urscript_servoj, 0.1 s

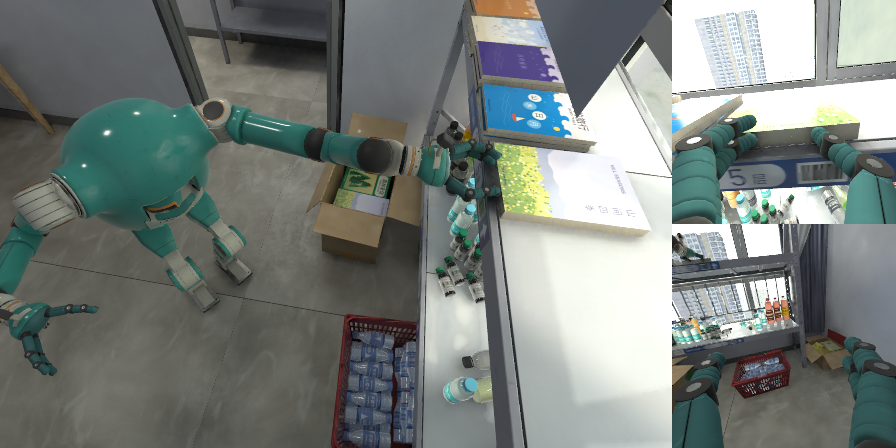R joints -12 15 56 138 120 -51 31, 331 -387 768, 91 41 -7, 40 -91 -8, 126, tips 0 -75 146, 12 74 147, -12 74 147. L joints 115 54 -26 62 -5 -68 128, 832 433 1103, 81 59 -5, 58 -80 -16, 60, tips 0 39 145, 12 -38 147, -12 -38 146. Torso joints 230. Base. Camera 928 -114 1592, -38 41 -83, 71 70 2
servoj([-0.2094, 0.2609, 0.9706, 2.4049, 2.0953, -0.8969, 0.5468]) # right
rq_move(0) # right
set_thumb([0.000, -0.075, 0.146]) # right
set_index([0.012, 0.074, 0.147]) # right
set_middle([-0.012, 0.074, 0.147]) # right
servoj([2.0066, 0.9449, -0.4518, 1.0881, -0.0908, -1.1953, 2.2369]) # left
rq_move(133) # left
set_thumb([0.000, 0.039, 0.145]) # left
set_index([0.012, -0.038, 0.147]) # left
set_middle([-0.012, -0.038, 0.146]) # left
set_torso([0.230])
set_base([0.000, 0.000, 0.0000])

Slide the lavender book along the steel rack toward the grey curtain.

servoj([1.9917, 0.9503, -0.4450, 1.1324, -0.0895, -1.2240, 2.2365]) # left
rq_move(135) # left
set_thumb([0.000, 0.038, 0.145]) # left
set_middle([-0.012, -0.038, 0.147]) # left
